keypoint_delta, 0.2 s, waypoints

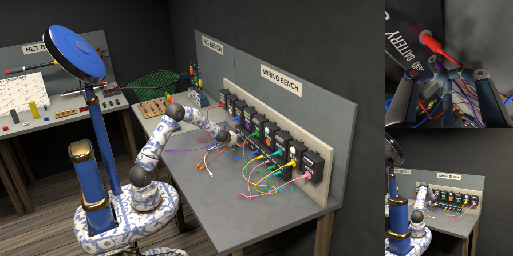R 152 1067 1706, 35 62 70, -89 45 5, 0, tips 0 -9 131, 7 1 134, -8 2 134. Base. Camera 1930, -5 49 87, 99 10 0

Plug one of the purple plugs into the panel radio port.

R504500502504499500496503501t500509493i478491481m520491482 B500500500
